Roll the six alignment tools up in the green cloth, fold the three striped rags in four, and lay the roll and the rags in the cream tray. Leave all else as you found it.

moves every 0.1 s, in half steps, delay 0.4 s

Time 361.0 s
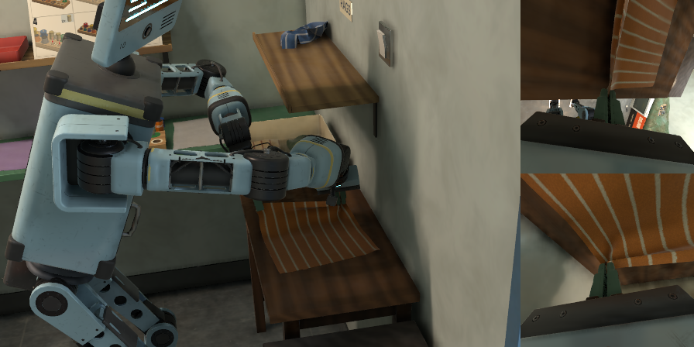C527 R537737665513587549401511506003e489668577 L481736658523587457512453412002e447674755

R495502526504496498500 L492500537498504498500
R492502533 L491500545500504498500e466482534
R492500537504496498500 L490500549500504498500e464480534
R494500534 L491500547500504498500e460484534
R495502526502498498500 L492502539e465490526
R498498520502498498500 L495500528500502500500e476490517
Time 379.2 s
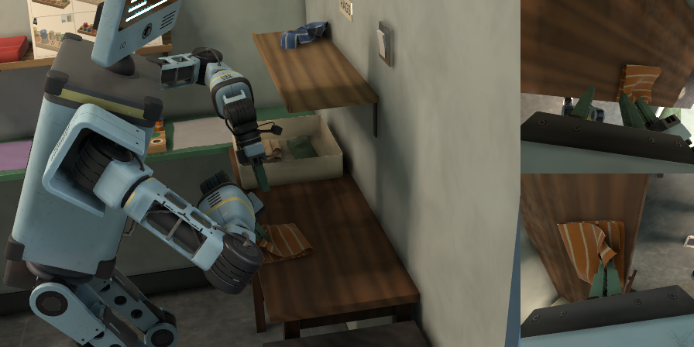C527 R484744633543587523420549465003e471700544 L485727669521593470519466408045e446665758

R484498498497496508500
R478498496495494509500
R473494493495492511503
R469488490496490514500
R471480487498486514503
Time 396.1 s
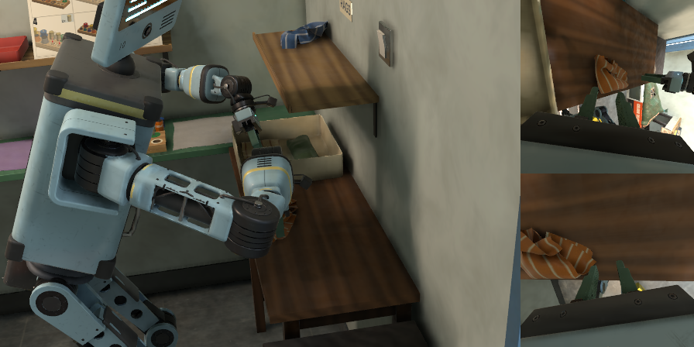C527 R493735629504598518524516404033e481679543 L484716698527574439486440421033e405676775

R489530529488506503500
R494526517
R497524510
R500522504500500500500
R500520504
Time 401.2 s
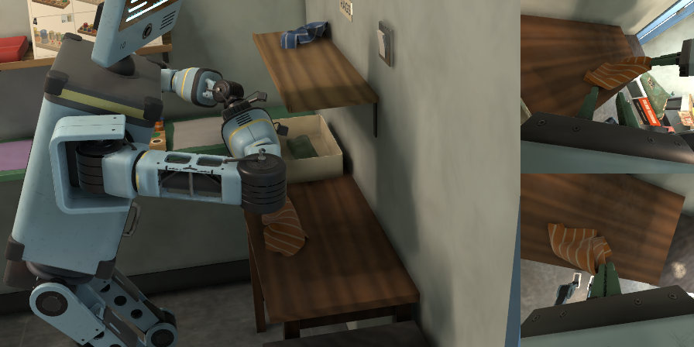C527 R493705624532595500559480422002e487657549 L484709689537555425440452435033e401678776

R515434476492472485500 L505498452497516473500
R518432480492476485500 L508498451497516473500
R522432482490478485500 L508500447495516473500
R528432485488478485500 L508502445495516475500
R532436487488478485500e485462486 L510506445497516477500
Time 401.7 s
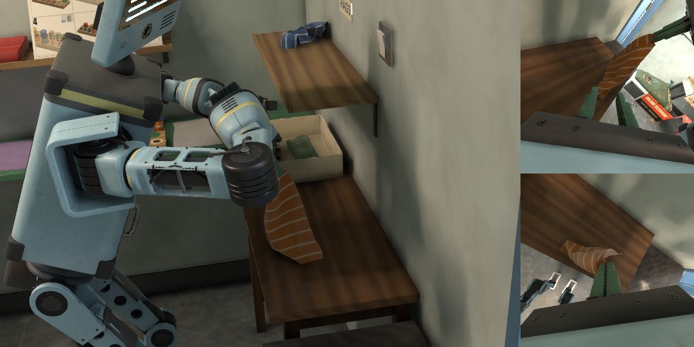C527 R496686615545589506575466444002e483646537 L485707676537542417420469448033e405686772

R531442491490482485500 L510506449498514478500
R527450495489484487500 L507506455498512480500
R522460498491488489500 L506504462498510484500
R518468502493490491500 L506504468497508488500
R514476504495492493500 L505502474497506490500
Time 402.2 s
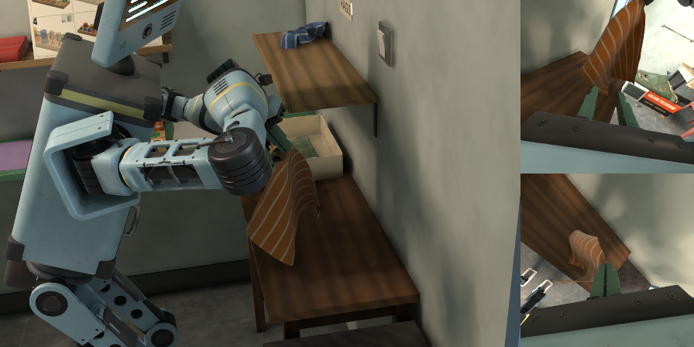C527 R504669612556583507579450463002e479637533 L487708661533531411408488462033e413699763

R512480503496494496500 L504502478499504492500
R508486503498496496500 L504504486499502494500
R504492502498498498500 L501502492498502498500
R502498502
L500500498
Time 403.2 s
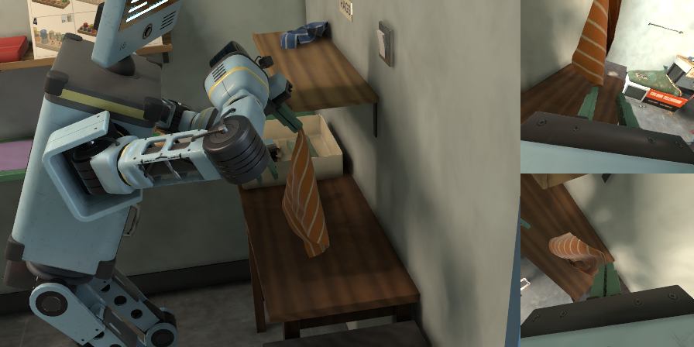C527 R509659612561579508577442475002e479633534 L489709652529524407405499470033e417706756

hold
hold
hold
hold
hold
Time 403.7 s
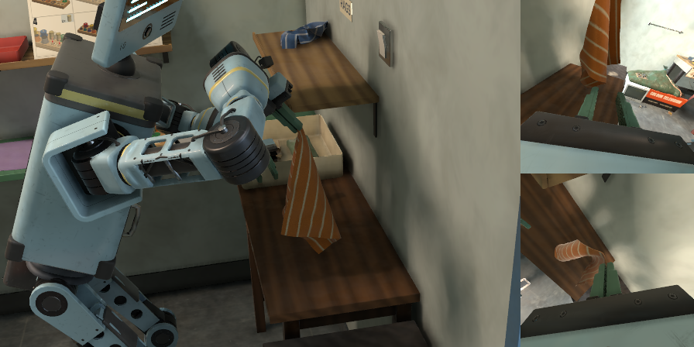C527 R509659612561579508577442475002e479633534 L489709652529524407405499470033e417706756

hold
hold
hold
hold
hold
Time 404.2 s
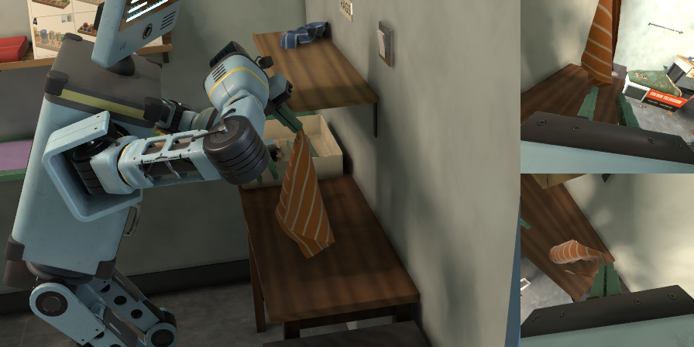C527 R509659612561579508577442475002e479633534 L489709652529524407405499470033e417706756

hold
hold
hold
hold
hold
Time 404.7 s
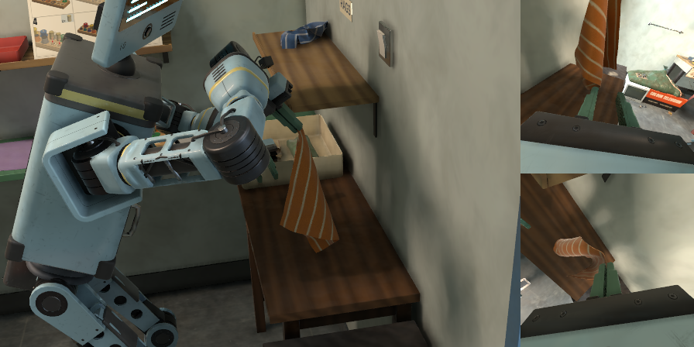C527 R509659612561579508577442475002e479633534 L489709652529524407405499470033e417706756

hold
hold
hold
hold
hold
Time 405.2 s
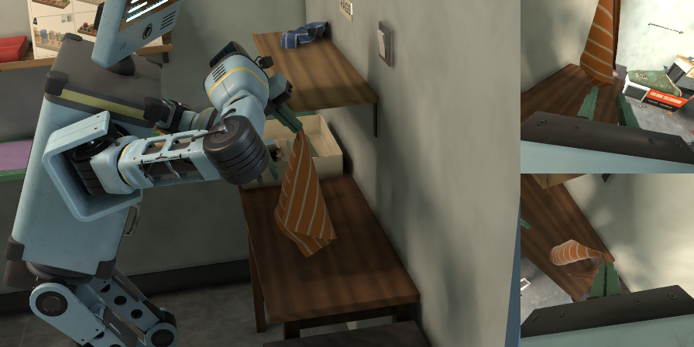C527 R509659612561579508577442475002e479633534 L489709652529524407405499470033e417706756

hold
hold
hold
hold
hold
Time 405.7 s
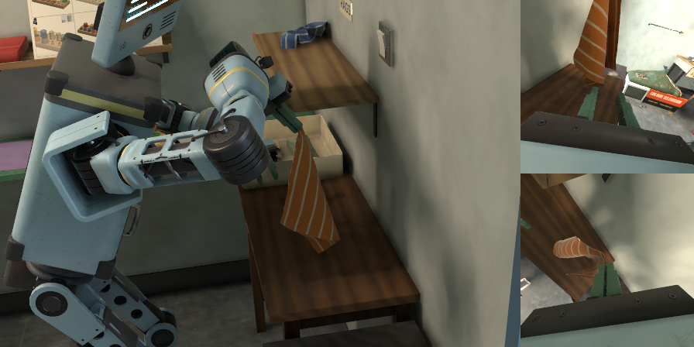C527 R509659612561579508577442475002e479633534 L489709652529524407405499470033e417706756

hold
hold
hold
hold
hold
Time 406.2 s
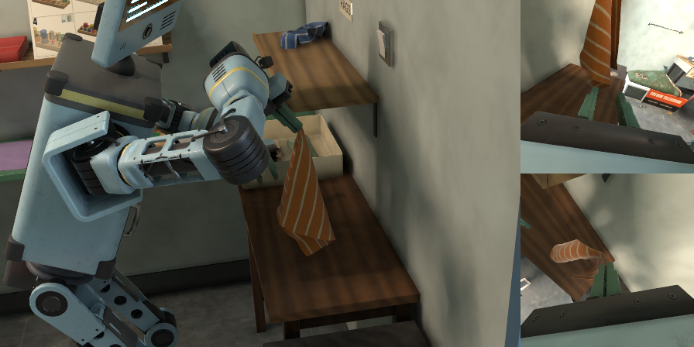C527 R509659612561579508577442475002e479633534 L489709652529524407405499470033e417706756

hold
hold
hold
hold
hold
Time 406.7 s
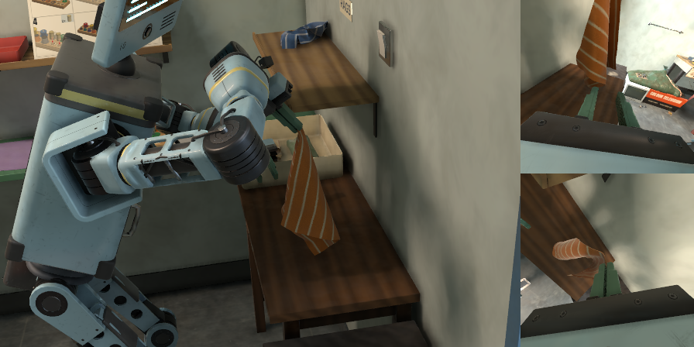C527 R509659612561579508577442475002e479633534 L489709652529524407405499470033e417706756

hold
hold
hold
hold
hold
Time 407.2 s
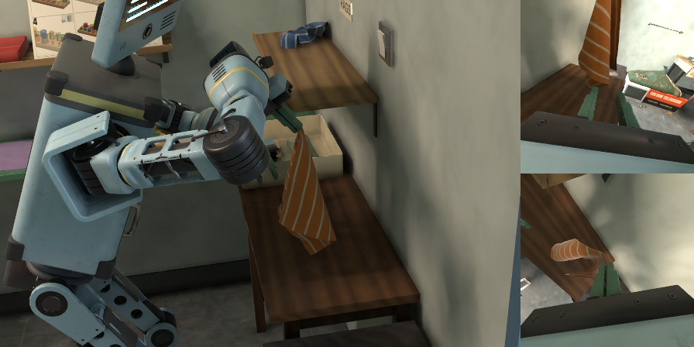C527 R509659612561579508577442475002e479633534 L489709652529524407405499470033e417706756

hold
hold
hold
hold
hold
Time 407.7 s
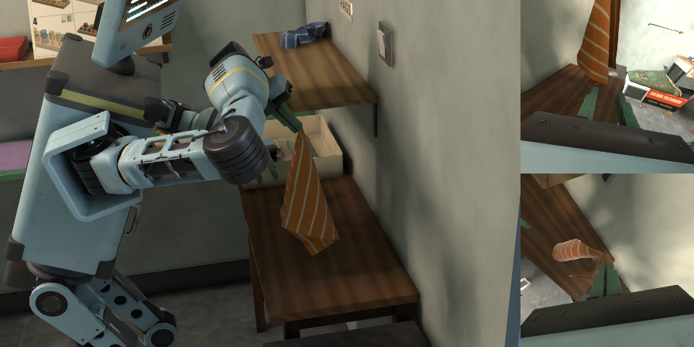C527 R509659612561579508577442475002e479633534 L489709652529524407405499470033e417706756

hold
hold
hold
hold
hold
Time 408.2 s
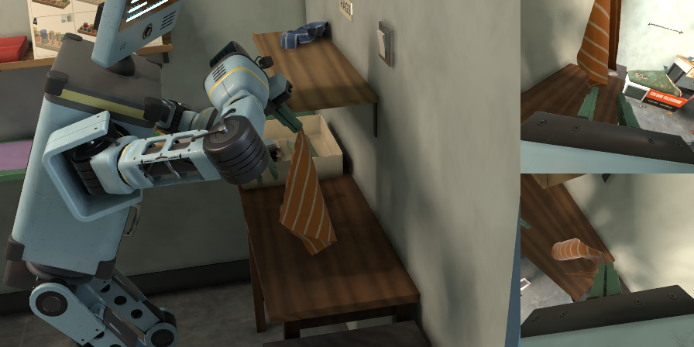C527 R509659612561579508577442475002e479633534 L489709652529524407405499470033e417706756

hold
hold
hold
hold
hold
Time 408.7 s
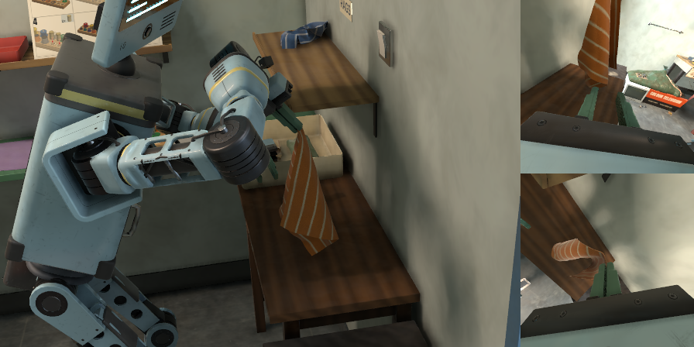C527 R509659612561579508577442475002e479633534 L489709652529524407405499470033e417706756

hold
hold
hold
hold
hold
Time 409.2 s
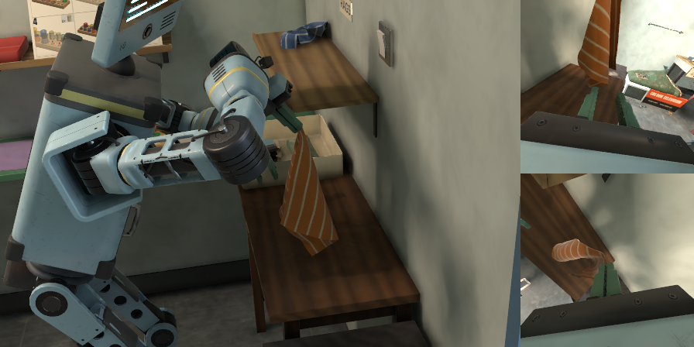C527 R509659612561579508577442475002e479633534 L489709652529524407405499470033e417706756

R500500500500504500500
R502500498500508500500 L502500498
R504500498502514500500 L502502496
R504500498502518502500 L502502496
R502500498502520502500e500476516 L504502496500500498500
R502498498502520502500e494464513 L504502496
R504498498502520500500 L503502494
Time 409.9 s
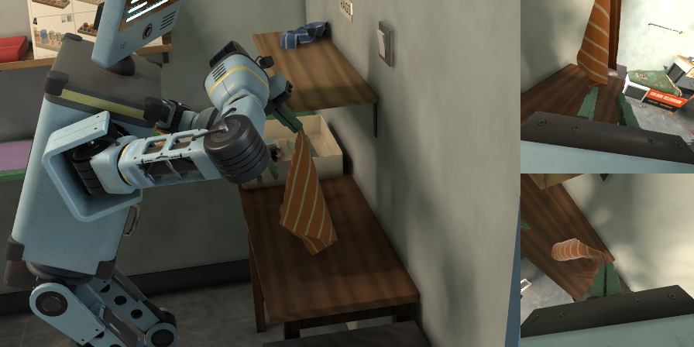C527 R509659612562579505576442472002e479632535 L489709651529524407405499470033e418706755

R504502496502522502500e498476516 L503504494
R504500496502522502500e494466517 L504502496
R502498498502520500500e492466515 L502502496500500500497
R502498498502520500500 L503502494
R502500496502522502500e496476518 L503502494
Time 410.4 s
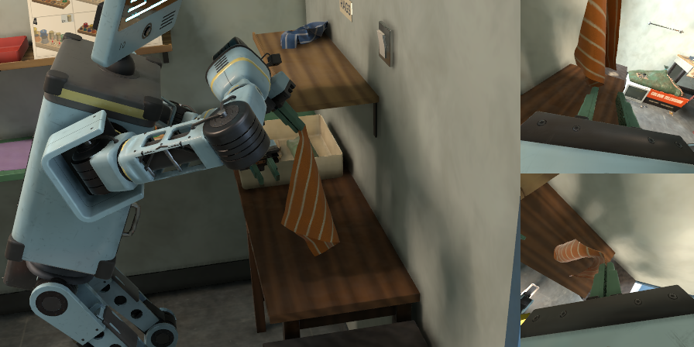C527 R510659612560580495571444457002e479626539 L490710650529524407405500470033e419707754

R502500498502522502500e492468517 L505500494
R502500498502520502500 L502502496
R502500498502520502500 L502504496
R502500498502520500500e496480518 L505502494
R504500498502522500500e490468519 L505502494
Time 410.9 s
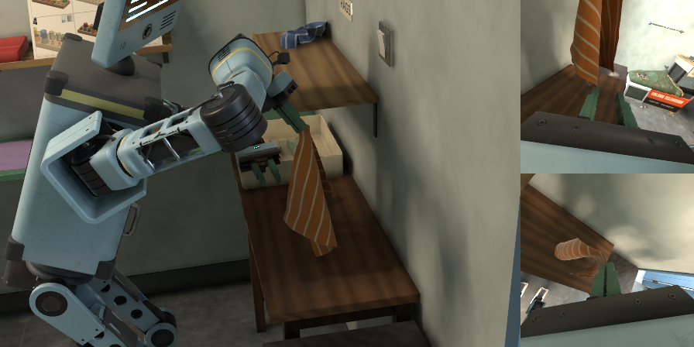C527 R511659611557581484561446442002e477618544 L491711649529524407405500470030e420707753

R502498498502522502500 L502502496
R502500498502520502500 L502502496
R502502498502518500500 L503502494
R502500498502516500500
R500500498502512502500 L502502498
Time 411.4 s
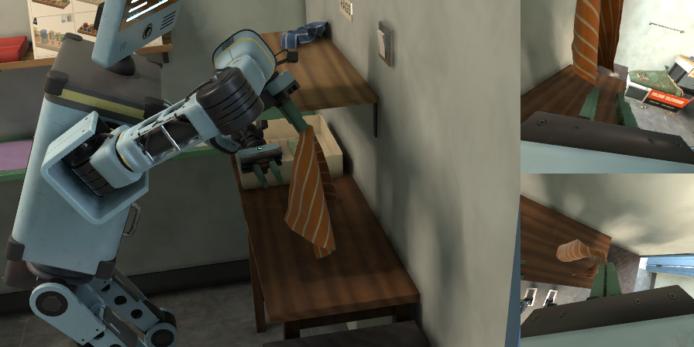C527 R512659610552582476550448431002e477613548 L492711648529524407405500470030e421708752

R500500500
R500500500500502500500
L500500500502500500500
hold
hold
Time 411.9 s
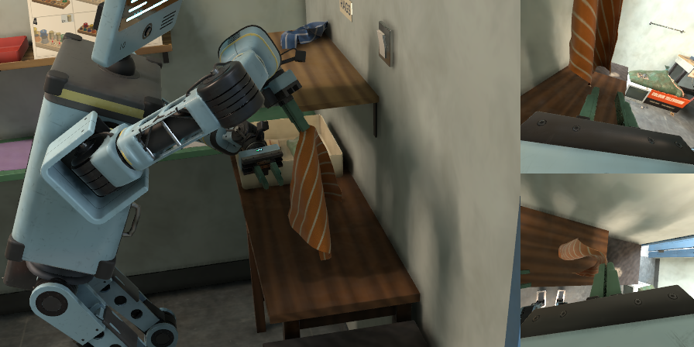C527 R512659610546583469539450423002e477613551 L492712647529524407405500470030e421709751

hold
hold
hold
hold
hold
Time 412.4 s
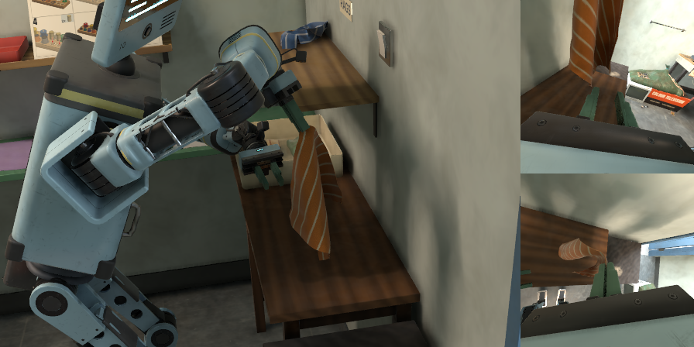C527 R512659610546583469539450423002e477613551 L492712647529525408405500470030e422708751

hold
hold
hold
hold
hold
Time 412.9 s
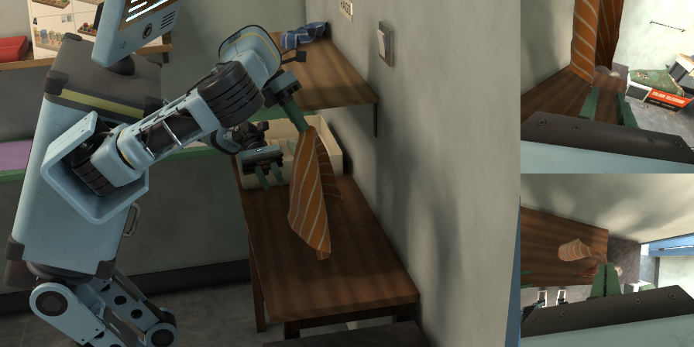C527 R512659610546583469539450423002e477613551 L492712647529525408405500470030e422708751

hold
hold
hold
hold
hold
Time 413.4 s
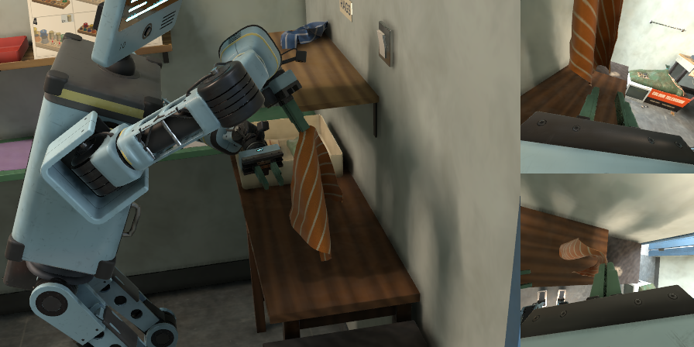C527 R512659610546583469539450423002e477613551 L492712647529525408405500470030e422708751

hold
hold
hold
hold
hold
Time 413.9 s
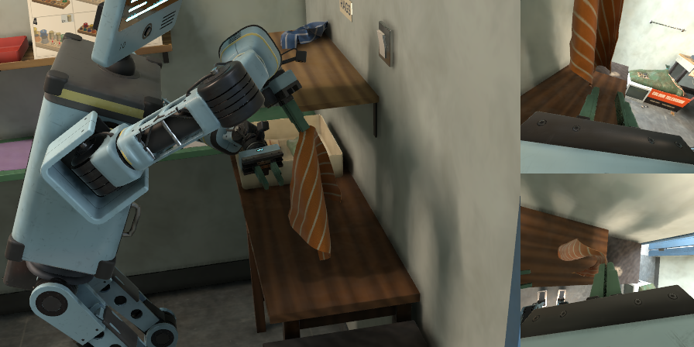C527 R512659610546583469539450423002e477613551 L492712647529525408405500470030e422708751

hold
hold
hold
hold
hold
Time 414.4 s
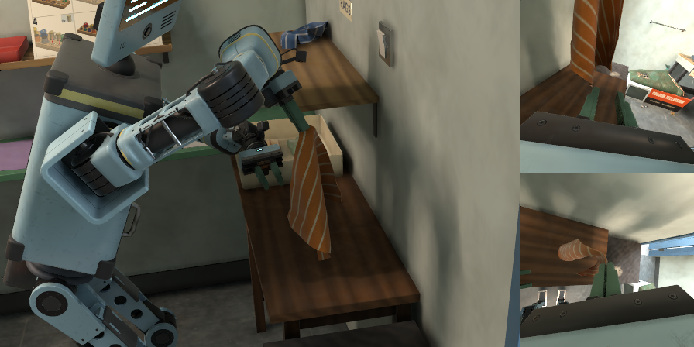C527 R512659610546583469539450423002e477613551 L492712647529525408405500470030e422708751

hold
L504502482
L508504463498500500500
L514506443
L516510431498498500500
L516508429
L517508438498498500500
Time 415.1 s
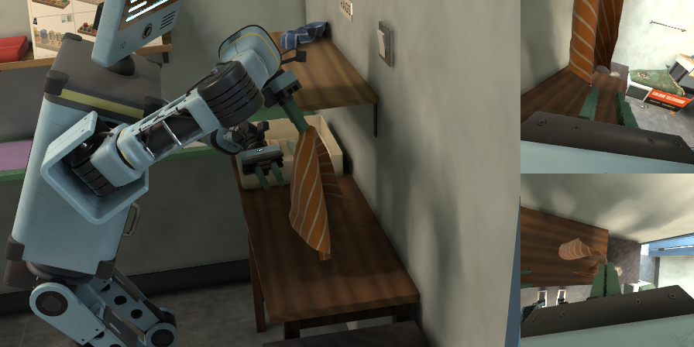C527 R512659610546583469539450423002e477613551 L493712644529524408405500470030e424710748

L516508445
L513510453
L511508459
L512508463
L512508465
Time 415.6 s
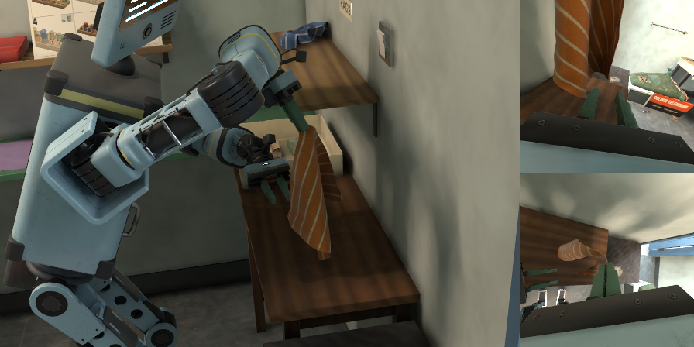C527 R512659610546583469539450423002e477613551 L497714627530523407405500469030e432715735

L510508467
L509508473
L508506479
L506504487
L505504492
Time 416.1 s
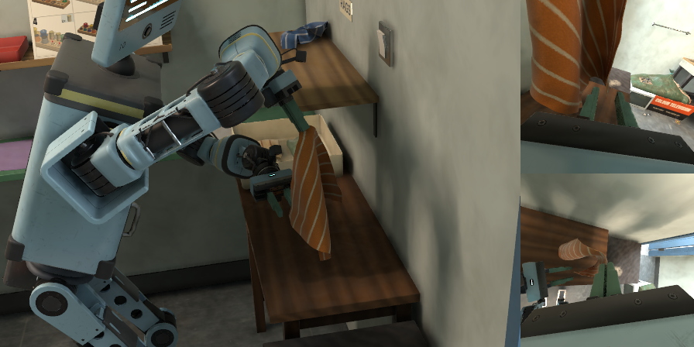C527 R512659610546583469539450423002e477613551 L501716616530523407405500469030e436717725

L502502496
hold
hold
L500500498498500500491
L500500498498500500483
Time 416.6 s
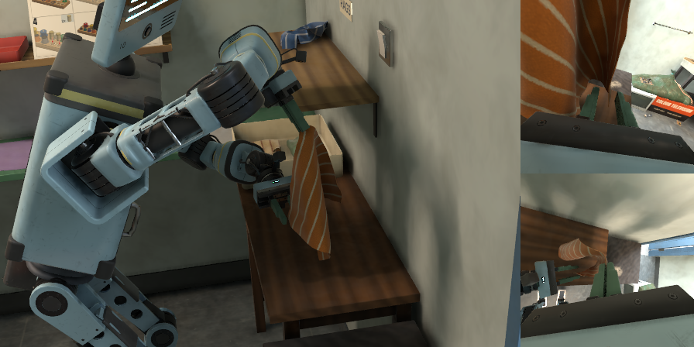C527 R512659610546583469539450423002e477613551 L502718611531523408405500469030e438717722

L500500496
hold
hold
L502502500502500500495
hold
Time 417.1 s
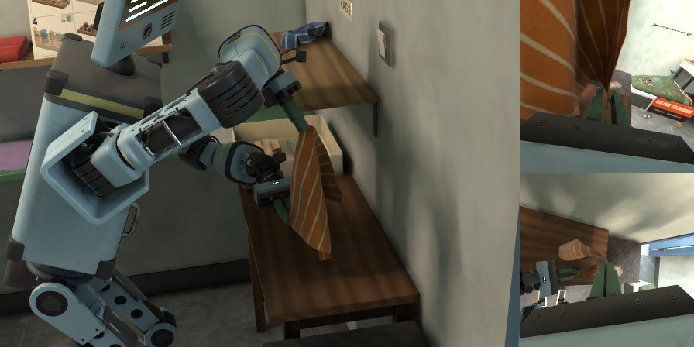C527 R512659610546583469539450423002e477613551 L502718611531522407405500469013e438718721

L500500500
L500500500500500500495
hold
hold
hold
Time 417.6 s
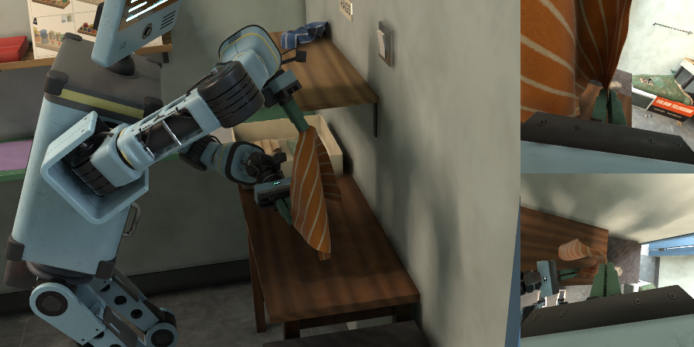C527 R512659610546583469539450423002e477613551 L502718611530523407405500469005e438718721

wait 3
Le513484513
Le529464529
Le538452535
Le539448533
Le539446529
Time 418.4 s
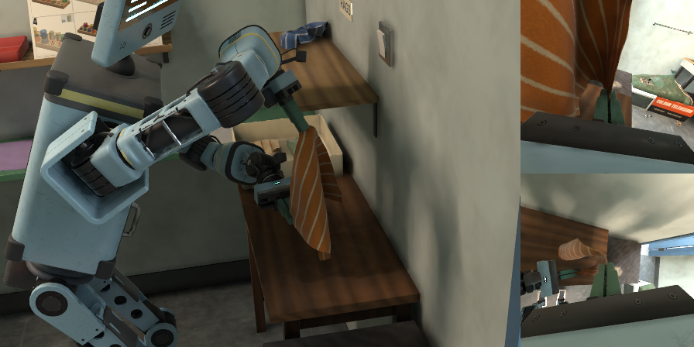C527 R512659610546583469539450423002e477613551 L502718611530523407405500469002e439716722

L500498500e538444522
Le534448518
Le529452513
Le523460509
Le519466506
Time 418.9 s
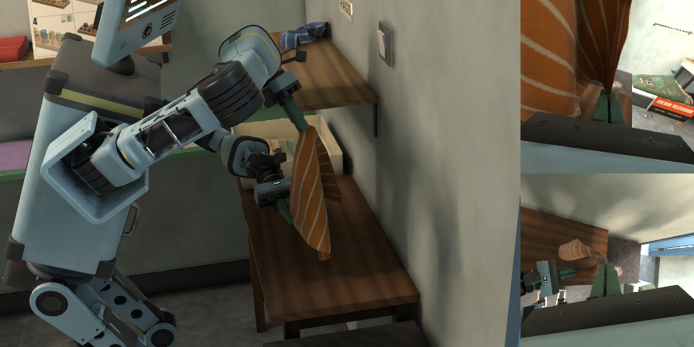C527 R512659610546583469539450423002e477613551 L503718611531523408405500469002e447705729

Le516474504
L500500500498500500500e512480503
Le508484501
hold
Le506490501
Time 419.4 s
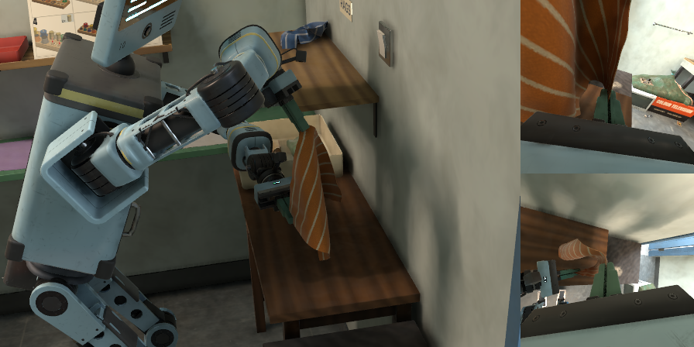C527 R512659610546583469539450423002e477613551 L502718611530523407405500469002e456693732

hold
L498498500e504492500
R504498498502502500500 L494494499504496504500e500498502
R507500495504504500500 L492486497505490511500
R511500491504506502500 L491476495506484517500
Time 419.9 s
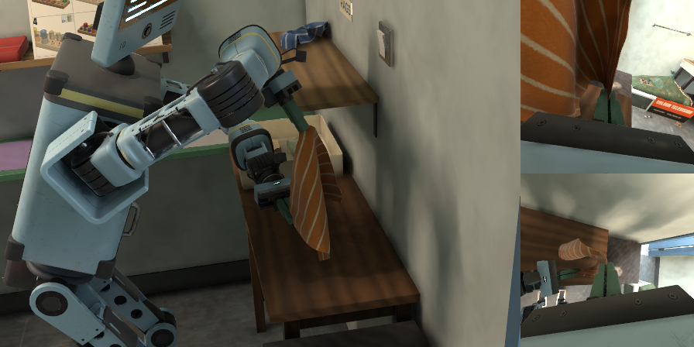C527 R512659610546583469539450423002e477613551 L503718611531522407405500469002e457689732

R513498489504506502500 L489470495508482519500
R515498488506506503500 L485468492510480521500e497514488
R517500488506506503500 L485468492510478521500
R517500488506508505500 L487468490510478521500
R519502488506508505500 L489470491508480521500
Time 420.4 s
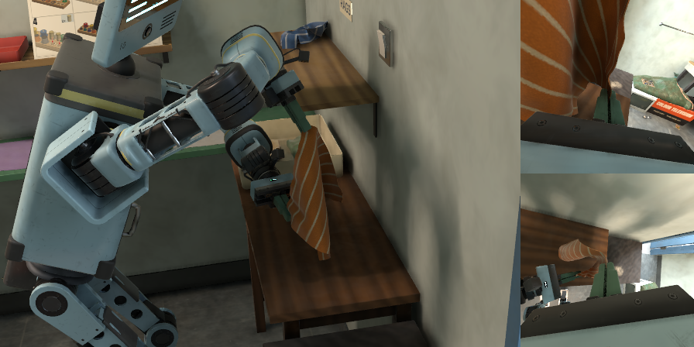C527 R514659609544584469537452421002e477614550 L501714610536529411408493461002e456693732

R519502488506506503500 L489470491508480521500
R519502488504506502500 L489472491510480521500
R521502488504508502500 L489470489510480521500
R523506489506508503500 L489470487509478523500e529474455
R526510487506506503500 L489470487509478523500
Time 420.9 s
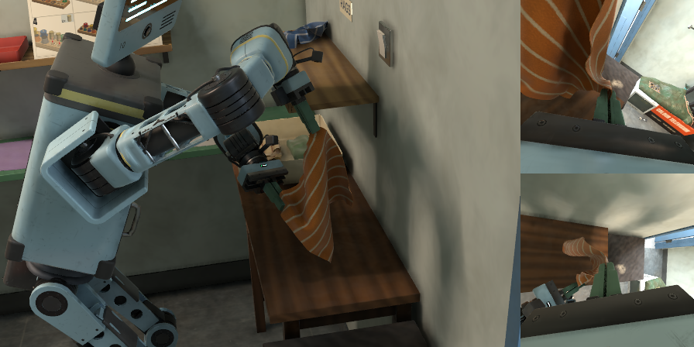C527 R519659605539587471533457416002e478616547 L497705608545544422420480443002e458694725

R528514485506506503500 L490472485510480521500
R528516485506508503500 L490472483510480521500
R528516485506506503500 L490472481510478521500
R528518485506506505500 L492472483510478521500
R528522487506508505500 L492474483508480521500
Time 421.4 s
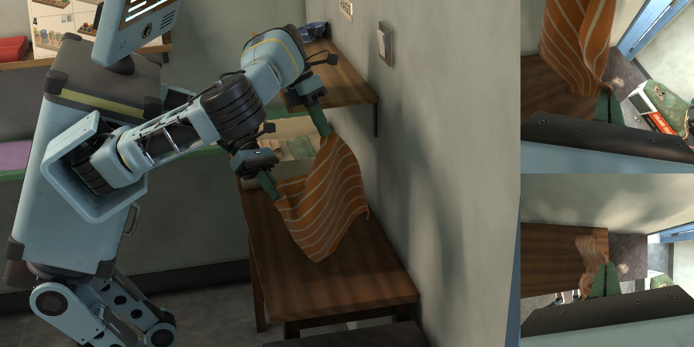C527 R525661602535590473529462412002e479618546 L494697605548560436438471427002e465688712

R527522489504508502500 L494476483507480523500
R527520489504506502500 L496478483509478523500
R525520489506506503500 L498480486510478521500
R525520489506506503500 L498482486510480519500
R523524491506506503500 L497484488508480521500e506458460
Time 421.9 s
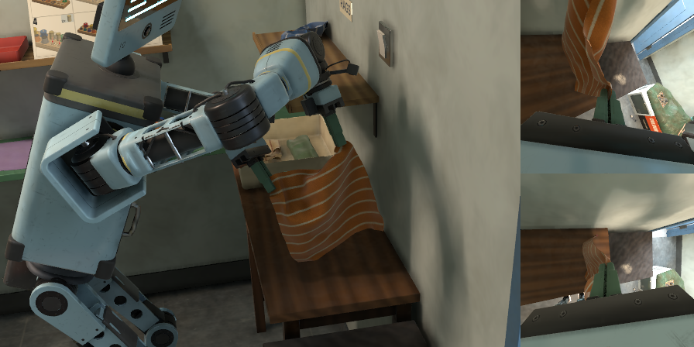C527 R533666598530592476524468408002e480623545 L492690600545574450460467414002e470680696

R523524493506508503500 L497484488508480521500e508446467
R523526493506508503500 L499484488510480521500e507442471
R523528493506506503500 L497486488510480521500e504444468
R521530492506506503500 L497486488507480523500e501448470
R521528492506506503500e505510507 L497488488508480521500e497452472
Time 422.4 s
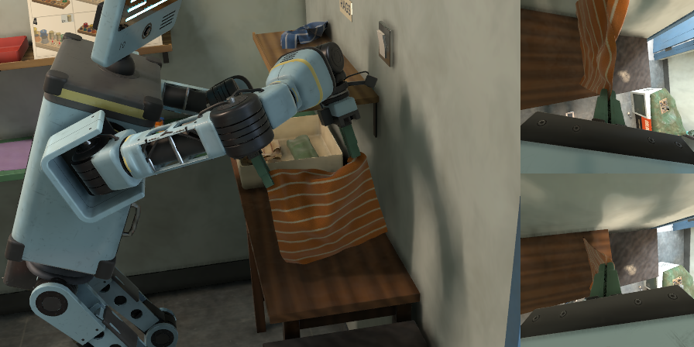C527 R540672595526594478519473406002e482627545 L491685596537586466485469406002e472669684

R517524496504506502500 L499492492506486515500e496470479
R510514497502504502500 L498494496503492506500
R504512498
hold
R502500500
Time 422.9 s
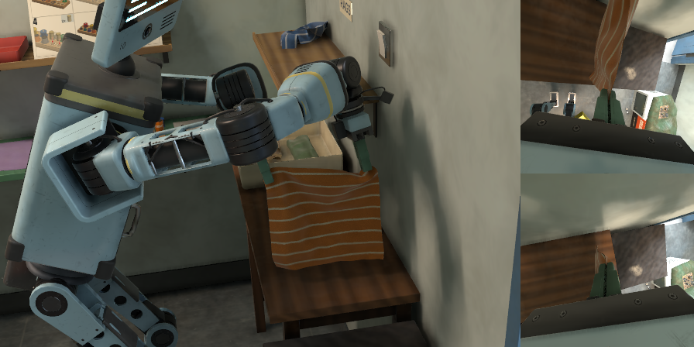C527 R546679593521596482514478403002e484630547 L490681593524595479508477403002e472656676

hold
R500500500
hold
hold
hold
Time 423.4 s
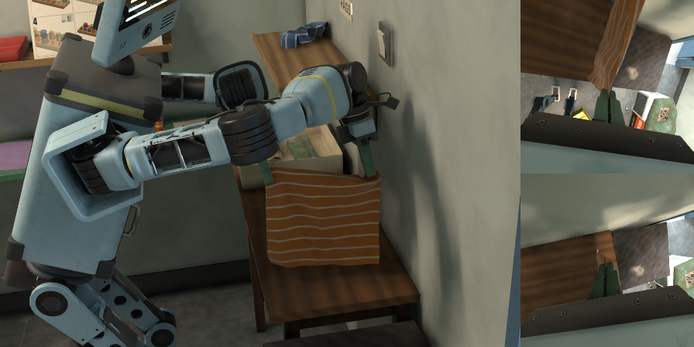C527 R547681593520596482513479403002e484631547 L490681592523595480510478403002e472656675

hold
hold
hold
hold
hold
